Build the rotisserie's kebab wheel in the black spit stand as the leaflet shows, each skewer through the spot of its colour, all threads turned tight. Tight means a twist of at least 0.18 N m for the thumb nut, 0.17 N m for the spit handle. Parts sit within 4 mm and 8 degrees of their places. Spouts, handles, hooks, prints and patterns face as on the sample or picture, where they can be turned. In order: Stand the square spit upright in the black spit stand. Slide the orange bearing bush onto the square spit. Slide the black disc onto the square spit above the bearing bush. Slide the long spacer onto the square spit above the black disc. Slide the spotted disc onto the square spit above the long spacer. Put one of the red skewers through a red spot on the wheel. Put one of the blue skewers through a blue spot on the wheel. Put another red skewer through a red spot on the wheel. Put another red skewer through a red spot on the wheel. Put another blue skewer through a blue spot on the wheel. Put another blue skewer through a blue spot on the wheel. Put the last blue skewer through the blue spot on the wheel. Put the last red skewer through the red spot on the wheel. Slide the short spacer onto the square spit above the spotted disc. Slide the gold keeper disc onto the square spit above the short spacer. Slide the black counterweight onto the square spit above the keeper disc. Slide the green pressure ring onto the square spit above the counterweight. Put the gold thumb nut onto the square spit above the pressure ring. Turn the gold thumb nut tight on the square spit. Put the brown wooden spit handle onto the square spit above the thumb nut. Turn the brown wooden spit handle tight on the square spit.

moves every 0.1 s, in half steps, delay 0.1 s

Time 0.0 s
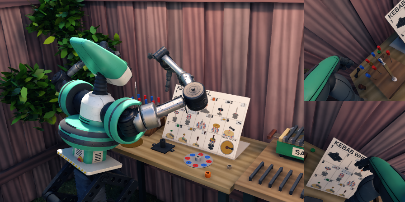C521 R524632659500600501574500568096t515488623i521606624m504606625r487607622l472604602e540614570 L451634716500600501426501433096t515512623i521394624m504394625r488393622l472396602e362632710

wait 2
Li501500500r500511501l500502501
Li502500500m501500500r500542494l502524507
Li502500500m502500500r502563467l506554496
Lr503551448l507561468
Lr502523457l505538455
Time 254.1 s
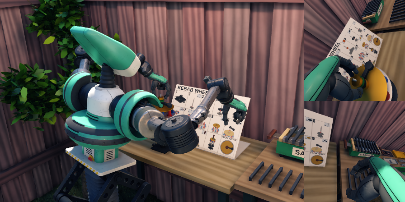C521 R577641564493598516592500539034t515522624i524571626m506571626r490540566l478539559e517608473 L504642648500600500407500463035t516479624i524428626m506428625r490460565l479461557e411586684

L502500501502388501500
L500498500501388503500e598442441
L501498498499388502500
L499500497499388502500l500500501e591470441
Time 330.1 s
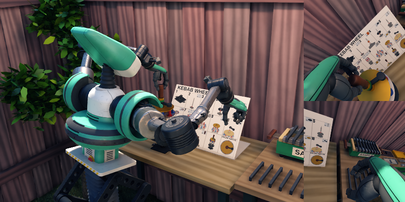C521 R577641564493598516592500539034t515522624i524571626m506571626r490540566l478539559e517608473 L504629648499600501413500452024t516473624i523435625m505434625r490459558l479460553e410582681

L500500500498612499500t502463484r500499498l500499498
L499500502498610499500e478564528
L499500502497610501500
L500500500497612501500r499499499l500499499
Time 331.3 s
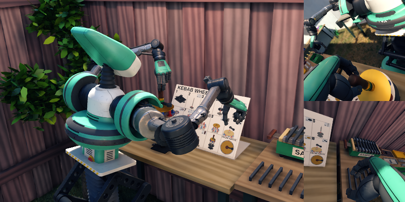C521 R577641564493598516592500539034t515522624i524571626m506571626r490540566l478539559e517608473 L504629648501600500490500599024t516473624i523435625m505434625r490458556l478458551e427603689

L500498500499526502500
Lt501463484r500499500
hold
hold
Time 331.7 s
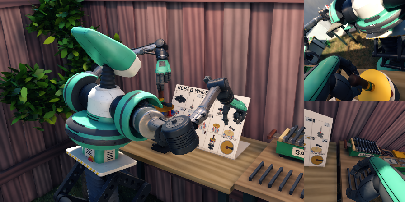C521 R577641564493598516592500539034t515522624i524571626m506571626r490540566l478539559e517608473 L504629648500600500501500600024t515473624i523435625m505434625r490457556l478458551e431604688

hold
hold
L501498498
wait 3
L500498500500498500500t501479493i499511497m500511496
L500496500500492500500t500498500i500501500m500501500
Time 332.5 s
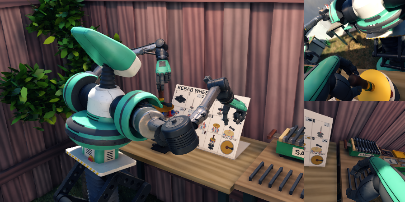C521 R577641564493598516592500539034t515522624i524571626m506571626r490540566l478539559e517608473 L504629648500600500501500600024t514473624i524435625m505434625r490457556l478458551e431604688

L498496499500482500500t500501500i500499500m500499500
L498498499500466500500t500501500i499498500m500499500e467494509
L500498500500436500500t500501500i499498500m500498500
L500498500502408501500t501501500i500498500m500498500e417482509
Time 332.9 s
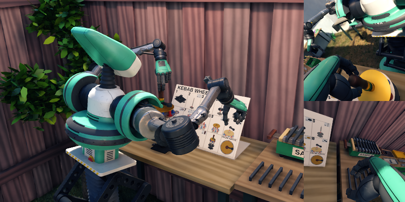C521 R577641564493598516592500539034t515522624i524571626m506571626r490540566l478539559e517609473 L505629648500600500475500597030t514477624i523432625m505432626r490457556l478458551e424603689

L498498499501394498500t501506500i500493500m500494500r500501502l500501501
L498498499501390498500t501505500i500493500m501495500r500500504l501502505
L500500500501388498500t501503500i500496500r500501505l500501504e432466489
L501498498500388500500r500501503l501502504
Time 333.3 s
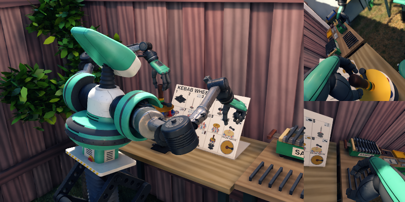C521 R577641564493598516592500539034t515522624i524571626m506571626r490540566l478539559e517609473 L504629648500600501414499551041t515481624i523425625m506426626r490458560l478460554e408598689

L501498498500390500500t500499500r500503504l500501504
L501500498500390500500t500499500i500501500l501501504e496440473
L502500501501390498500r500501503l500499503
L502498501501388498500r500500502l501500501
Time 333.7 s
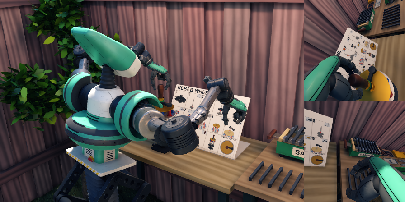C521 R577641564493598516592500539034t515522624i524571626m506571626r490540566l478539559e517609473 L504629648500600500403500476039t515481624i523426625m506426626r490460564l479461559e406586684

L500498500502388501500l500500501e561420448
L500500500501388503500r500500501
L500498500501388503500e584432434
L500500500502388501500
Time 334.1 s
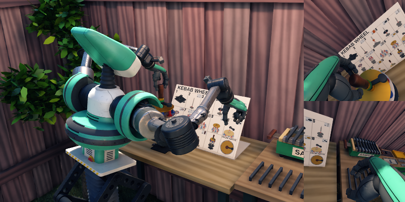C521 R577641564493598516592500539034t515522624i524571626m506571626r490540566l478539559e517609473 L504629648500600499449500414039t515480624i523426625m506426626r490460565l478461560e419571673

L500500500502388501500e587458431
L500500500501388503500
L500500500499388502500e578486442
L498502499499390502500
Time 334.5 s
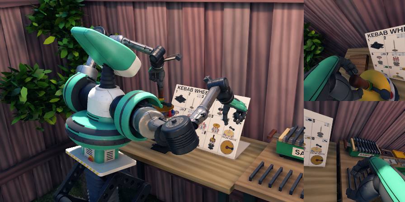C521 R577641564493598516592500539034t515522624i524571626m506571626r490540566l478539559e517608473 L504629649501600500527500404039t515480624i523426625m506426626r490460565l478461560e436565660

L498500499499390502500
L498500499499392502500e554512472
L500500500499402502500
L500498500500420500500e524492460
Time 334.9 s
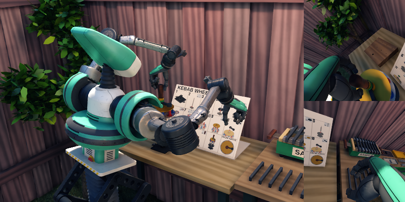C521 R577641564493598516592500539034t515522624i524571626m506571626r490540566l478539559e517608473 L504629648500600500586500449039t515480624i523426625m506426626r490460565l478461560e447567654

L500500500500454500500e510484459
hold
L498498499500498500500
hold
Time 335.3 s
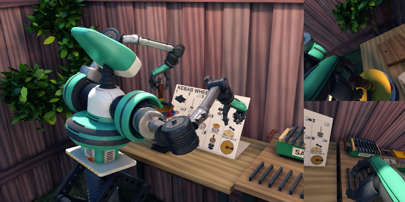C521 R577641564493598516592500539034t515522624i524571626m506571626r490540566l478539559e517609473 L504629648500600501595500468039t515480624i523426625m506426626r490460565l478461560e448565649

Lt500497500i500503500m500504499
L500500500500504500500t500495500i500505500m500506499
L500500500500508500500t500495500i500505500
L500498500500518500500t500495500i500505500m500505500
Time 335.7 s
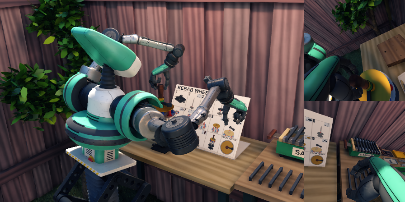C521 R577641564493598516592500539034t515522624i524571626m506571626r490540566l478539559e517609473 L504629649500600501594501466031t515477624i523431625m506431625r490460565l478461560e448565649

L500498500500530500500t500501500i500505500m500504500
L500500500500546500500t500501500i500503500m500499500
L498500499500560500500t501485496i500506498m500505498r500499499l501500499
L498500499500566500500t502469490i499512496m500511495r500500497l501500497e470486506
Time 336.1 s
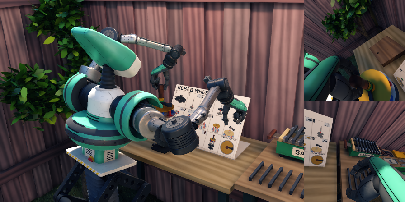C521 R577641564493598516592500539034t515522624i524571626m506571626r490540566l478539559e517609473 L504629649500600500579501439028t516476624i524434626m506433625r490460565l478461560e445564650

L501498498500566500500t503465487i498515495m500515494
L500498500500566500500t502469488r500500497l501500497
L498498499500566500500t501473491i498514496m499513495r500500497l501499497e463500535
L498498499500566500500t502471489i498515495m499514494e463510546
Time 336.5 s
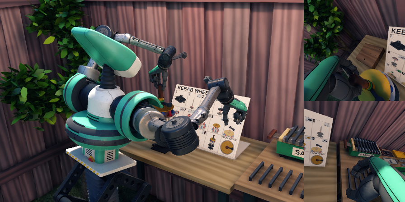C521 R577641564493598516592500539034t515522624i524571626m506571626r490540566l478539559e517609473 L504629648499600501542501409025t516473624i524434625m506433625r490460561l479461556e438563654

L500498500501566498500t502469488m499515494r500500497l500500498
L500498500501566498500r500499497l500500498
L498498499500566500500l500500498
L498498499500566500500t502468487i497516494m500516493r500499498l500499498
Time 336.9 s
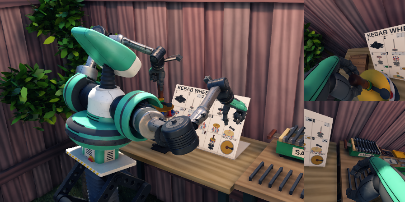C521 R577641564493598516592500539034t515522624i524571626m506571626r490540566l478539559e517609473 L505629648500600501495501400025t516473624i524434625m506433625r490460558l479460553e430565662

L499498502500566500500
L500498500498566499500t502466486i497517494m500517493r499499499l500499499e456536554
L500498500500566500500l500499499
L497498501500566500500t502464485i498519494r500499499
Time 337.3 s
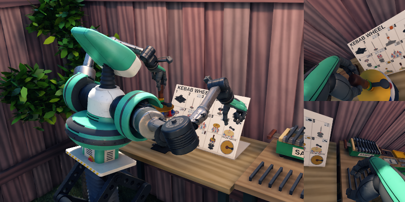C521 R577641564493598516592500539034t515522624i524571626m506571626r490540566l478539559e517608473 L505629648500600500449500414025t516473624i523434625m506433625r490459557l478459552e420571673

L497498501500566500500r500498499l500499499
L500498500500566500500
L500498500500566500500
L500498500498566499500
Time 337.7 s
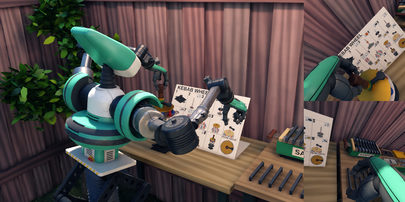C521 R577641564493598516592500539034t515522624i524571626m506571626r490540566l478539559e517608473 L505629648500600501415500447024t515473624i525434625m506433625r490457556l478458551e411581681

L500498500498566499500e463544524
L500498500500566500500
L498498499500568500500
L500498500500568500500
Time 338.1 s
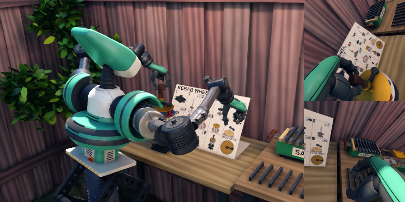C521 R577641564493598516592500539034t515522624i524571626m506571626r490540566l478539559e517609473 L504629648500600500400500492024t515473624i525434625m506433625r490457556l478458551e405590685

L499498502498566499500e495530513
L500498500498566499500
L500498500501568498500
L500498500501568498500
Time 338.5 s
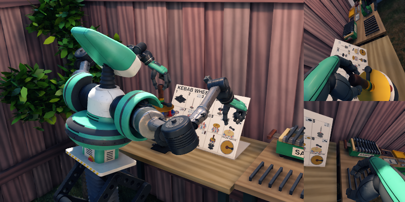C521 R577641564493598516592500539034t515522624i524571626m506571626r490540566l478539559e517609473 L504629648500600500408500539024t515473624i525434625m506433625r490457556l478458551e406596688

L500498500500568500500
L500498500500566500500e538518506
L499498497500566500500
L499498497500568500500
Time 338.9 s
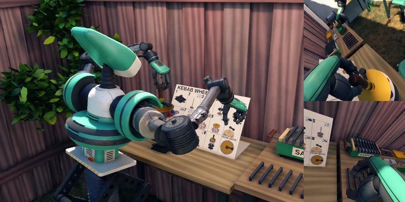C521 R577641564493598516592500539034t515522624i524571626m506571626r490540566l478539559e517608473 L504629648500600500436500576024t517473624i524434625m506433625r490457556l478458551e413601690

L501500498500568500500e556512498
L500498500500568500500
L499498497500564500500
L499500497500490500500e489496500
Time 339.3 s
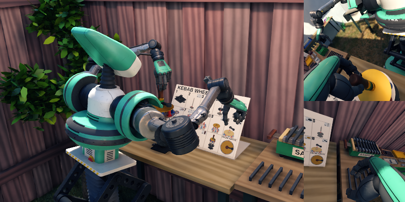C521 R577641564493598516592500539034t515522624i524571626m506571626r490540566l478539559e517609473 L505629648500600500477500597023t524473624i524433626m506436624r490457556l478458551e425604689

L498500499500464500500t493464484i497520492e464490503
L494498500
hold
Lt495465484i498519493
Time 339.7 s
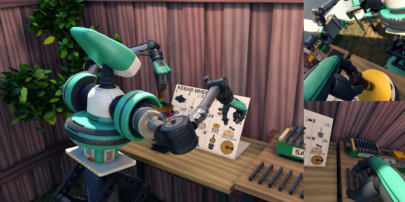C521 R577641564493598516592500539034t515522624i524571626m506571626r490540566l478539559e517609473 L504629648500600500462500592024t520473624i523434625m506435625r490457556l478458551e421602690

Lt497473490i499515495m500512495
L498498499500498500500t498490498i499505499m500504499
L499498497500492500500t500501500i499499500m500499500
L501500498500482500500i499498500m500499500
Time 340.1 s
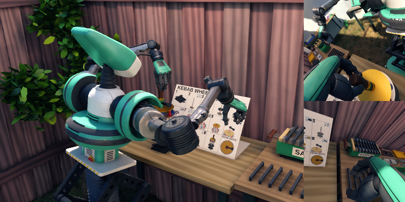C521 R577641564493598516592500539034t515522624i524571626m506571626r490540566l478539559e517609473 L505629648500600500459500591027t520475625i523433625m505434625r490457556l478458551e420602690

L501500498500468500500t500501500i500498500m500498500
L500500500500442500500t500501500i500498500m500497500
L498498499500416500500t500505500i500495500m500494500r500501501l500501501
L498498499501402498500t498505499r500501502e437470491
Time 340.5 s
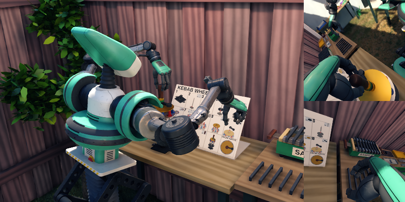C521 R577641564493598516592500539034t515522624i524571626m506571626r490540566l478539559e517609473 L505629648499600500427499569033t519478625i523430625m505430625r490457556l478458551e412600690

L498498499501400498500t497503499m501497500r500502506l501502505
L501498498500400500500t497500500i501499500m501499500r500501504l501501504
L503498499500400500500t498499500r500501507l501501506e492448477
L502500501500398500500m500499500
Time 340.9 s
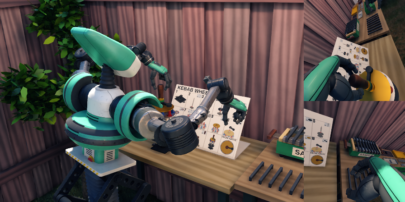C521 R577641564493598516592500539034t515522624i524571626m506571626r490540566l478539559e517609473 L505629648500600500400500505039t516481624i524427625m506427625r490459562l478460556e405592686

L500500500500398500500r500501503l500501503
L501498498500398500500t499500500r500500502e546430460
R500500500 L501498498500400500500l500500501
L500498500502410501500r500500501
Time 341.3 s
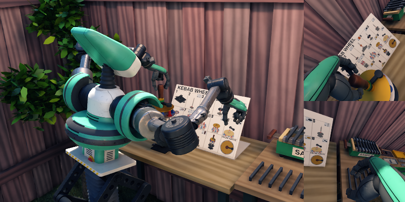C521 R577641564493598516592500539034t515522624i524571626m506571626r490540566l478539559e517609473 L505629648501600500422500438039t515480624i524427625m506426625r490460566l478461559e413579679

L500500500502426501500e555452457
L500500500501456503500
L500500500499482502500
hold
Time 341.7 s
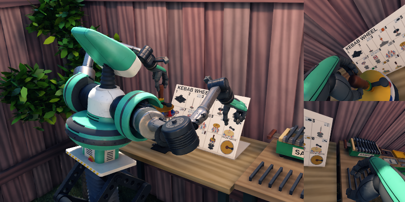C521 R577641564493598516592500539034t515522624i524571626m506571626r490540566l478539559e517609473 L505629648500600501448501414039t515480624i524427625m506426625r490460566l478461559e420572673

hold
hold
hold
L498498499500502500500t500496500i500505500m500504500
L498500499500504500500
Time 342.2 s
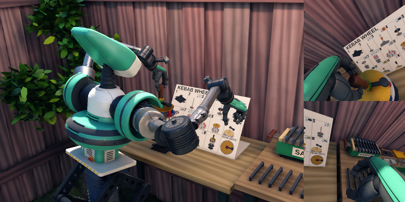C521 R577641564493598516592500539034t515522624i524571626m506571626r490540566l478539559e517609473 L505629648500600500448500415037t515480624i524428625m506427625r490460566l478461559e420572673

L498500499500508500500t500496500i500505500m500504500
L498500499500510500500t500496500i500505500m500504500
L498498499500516500500i500505500m500504500
L500498500500522500500t500501500i500501500m500504500
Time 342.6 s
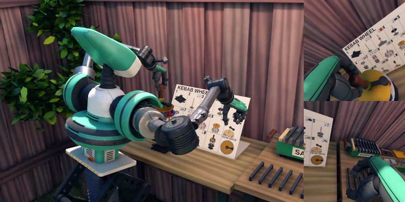C521 R577641564493598516592500539034t515522624i524571626m506571626r490540566l478539559e517609473 L505629648500600500442500419029t516476624i524433626m506432625r490460566l478461559e418573675

L500500500500530500500t501487497i499507498m500506498r500500499l501500499
L498500499500536500500t502471490i498514495m500512495r500500497l501500497
L498500499500540500500t502465486i497517494m499514493e469522520
L500498500500542500500t501463484i497519493m499516492r500500497l501500497
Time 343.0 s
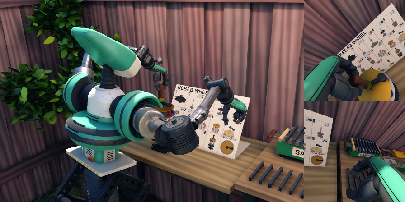C521 R577641564493598516592500539034t515522624i524571626m506571626r490540566l478539559e517609473 L504629648500600500424500435024t519473624i524434625m506434624r490460564l479461557e414578678

L500498500501542498500t499463484i497521493m500516493r500500497l501500498
L501498498499540497500i498521492l501499498
L501500498500490500500t495464484i498522492r500500497l500500498
hold
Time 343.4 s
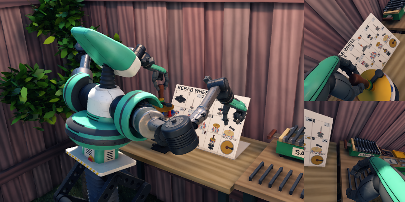C521 R577641565493598516592500539034t515522624i524571626m506571626r490540566l478539559e517609473 L504629648500600500414500449023t523472624i525434625m505435624r490460561l479460554e410582681

Lt492464483r500499497l500500498
hold
hold
L499498502500490500500t497476492i497513496m500511496
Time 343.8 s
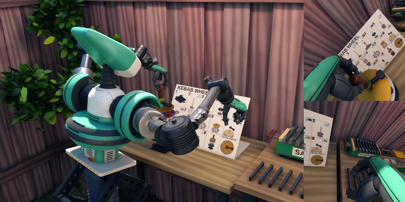C521 R577641564493598516592500539034t515522624i524571626m506571626r490540566l478539559e517609473 L504629648500600501418500443023t521472624i525434625m505434624r490459558l479460553e412580680

L499498502500482500500t499494499i499503499m500503499e509484488
L502498501500476500500t500501500i500499500m500499500r500500501l500500501
L502498501500476500500t501501500i500499500m500499500
L500500500500484500500t501501500i500498500m500498500
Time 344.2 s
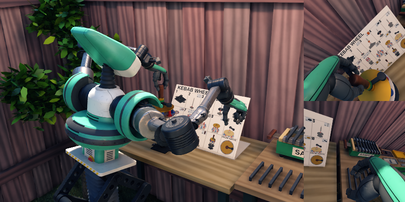C521 R577641564493598516592500539034t515522624i524571626m506571626r490540566l478539559e517608473 L504629648500600500428500431028t520475624i525433625m505432625r490459559l479460553e415577678

Lt501501500i500497500m500498500
Lt499505500i500495500m500494500r500501502l500500501
Lt496505500i499496500m501495500r500500502l500501504
Lt494497500i499504500m501503500r500500507l500501506
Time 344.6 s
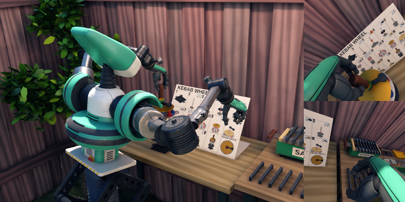C521 R577641564493598516592500539034t515522624i524571626m506571626r490540566l478539559e517608473 L504629648500600500429500429037t519479624i525428625m505427625r491460560l479461555e415576677

L500498500m501504500
Li499506500m500504500
L500498500501498498500t499500500i499506500m500504500
Lt500501500i500501500m500505500
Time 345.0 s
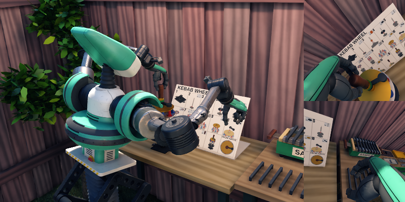C521 R577641564493598516592500539034t515522624i524571626m506571626r490540566l478539559e517608473 L505629648500600501430500429029t515477625i524433626m506432625r491459566l478461560e415576677

L500500500500492500500t500499500i500502499m500499500
L500500500500484500500t501491498i499504498m500501499r500500499l500500499
L499500497500480500500t501486497i499506498m500503498r499500497l501500497
L498498499500480500500t501490498i499505499
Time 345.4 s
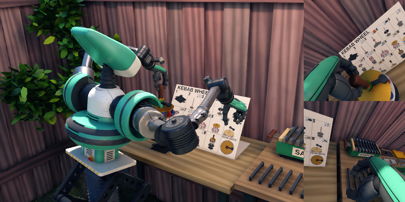C521 R577641564493598516592500539034t515522624i524571626m506571626r490540566l478539559e517608473 L505629648500600501437501423027t514475624i524434625m506432625r490459565l479461558e417575676

L500498500500482500500t502490498i499506499m500504499r500500497l501499497
L500498500500486500500t503489498i499507499m500505499r500500497l501499497
L500498500500492500500t504487497i499508498m500506498
Lt504485497m499507498r500500497l500500498
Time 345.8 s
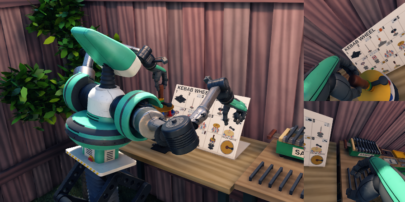C521 R577641564493598516592500539034t515522624i524571626m506571626r490540566l478539559e517608473 L505629648500600501444501417026t513475624i524435626m507432625r490459561l479460555e419574675

Lt505484496l500500498
Li498508498r500499497l500500498
L498498499500498500500l500499498
L498498499500494500500e501492492
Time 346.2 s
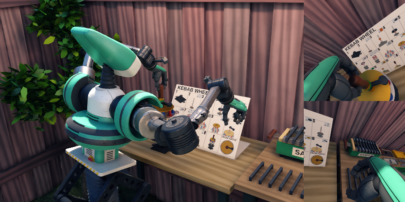C521 R577641564493598516592500539034t515522624i524571626m506571626r490540566l478539559e517608473 L505629648500600501445501417026t514475624i524435626m506433625r490459558l479460552e420573675

L498498499500490500500r500499498
L498498499500492500500
Lm500507497l500499499
hold
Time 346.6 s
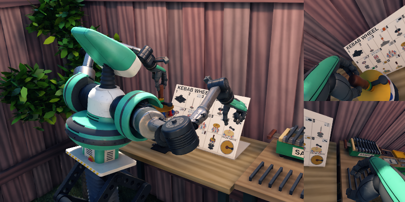C521 R577641564493598516592500539034t515522624i524571626m506571626r490540566l478539559e517609473 L504629648501600501449501414026t514475624i524434626m506433625r490458556l478459551e420572673

hold
L500498500t502492499i499504499m500503499
Lt499500500i500500501m500500501l500501500
Lt500501500i500499500m500499500
Lt500501500i500498500m500498500
Lt501502499i500498499m500498499
Lt500503500i500497500m500497500
Lt501508500i500490500m500492500r500500503l500500503
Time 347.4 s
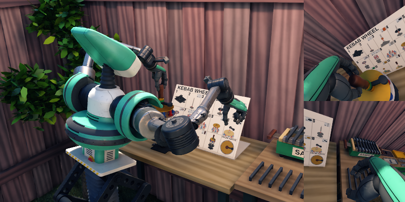C521 R577641564493598516592500539034t515522624i524571626m506571626r490540566l478539559e517609473 L505629648500600501449501414031t514477624i524432626m506430625r490458556l478459551e420572673

Lr500501504l501501503
Lr500503505l501501506
Lm500498500r500501505l501500504
Lr500500504l500500502
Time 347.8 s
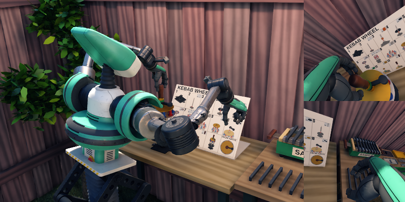C521 R577641564493598516592500539034t515522624i524571626m506571626r490540566l478539559e517609473 L504629648500600501449501414047t515484624i524422626m506423625r490460561l479461556e420572673

Lr500499503l500500502
Lr500500502
Lr500500502l500500502
L500486500
L498462499
